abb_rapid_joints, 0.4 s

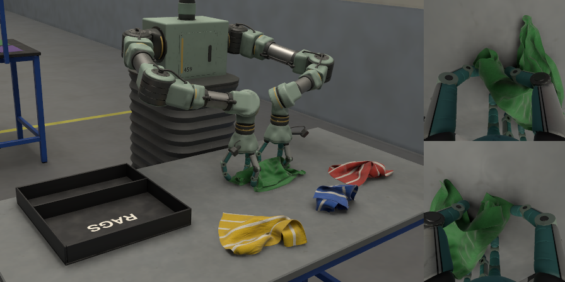R joints 82 24 -100 98 -128 94 45, 480 -81 14, 0 -1 -100, -100 -4 0, 80, tips 0 -56 147, 34 21 147, -42 25 146. L joints 81 24 -98 100 -130 95 51, 470 75 15, 0 0 -100, 100 4 0, 55, tips 0 29 147, 28 -16 146, -37 -25 146. Torso joints 394. Base. Camera 1580 -1029 655, -75 56 -34, 59 81 4
T_ROB_R: MoveAbsJ [81.6,23.5,-99.5,97.8,-127.8,94.2,45.4], vmax, fine, tool0;
T_ROB_R: g_MoveTo 80.5;
T_ROB_R: Set_thumb [0.0,-56.2,146.6];
T_ROB_R: Set_index [33.5,20.9,146.6];
T_ROB_R: Set_middle [-42.0,25.2,146.0];
T_ROB_L: MoveAbsJ [80.5,23.7,-98.2,100.2,-129.8,95.1,51.5], vmax, fine, tool0;
T_ROB_L: g_MoveTo 54.7;
T_ROB_L: Set_thumb [0.0,29.4,146.8];
T_ROB_L: Set_index [27.7,-16.2,146.3];
T_ROB_L: Set_middle [-37.0,-24.9,146.4];
Set_torso [394.5];
Set_base [0.0,0.0,0.0];

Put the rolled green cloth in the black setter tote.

T_ROB_R: MoveAbsJ [81.2,23.6,-99.5,97.1,-128.0,93.5,45.0], vmax, fine, tool0;
T_ROB_R: g_MoveTo 75.9;
T_ROB_R: Set_thumb [0.0,-56.4,146.6];
T_ROB_R: Set_index [28.1,17.0,146.4];
T_ROB_R: Set_middle [-41.8,23.8,146.2];
T_ROB_L: MoveAbsJ [80.2,23.3,-98.4,99.0,-129.7,95.0,51.0], vmax, fine, tool0;
T_ROB_L: g_MoveTo 51.3;
T_ROB_L: Set_thumb [0.0,29.9,147.5];
T_ROB_L: Set_index [23.0,-13.8,146.2];
T_ROB_L: Set_middle [-37.8,-21.8,146.5];
Set_base [0.0,0.1,0.0];
